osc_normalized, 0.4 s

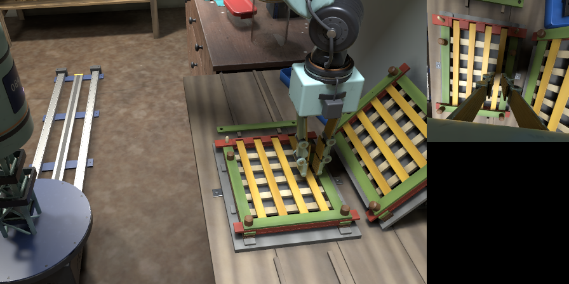R 874 -449 56, 1 1 -100, 100 1 1, 22. Camera 563 -1142 706, 10 77 -63, 99 -13 -1

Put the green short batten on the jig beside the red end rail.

[-0.040, 0.136, 0.157, -0.015, 0.006, -0.240, 0.57]
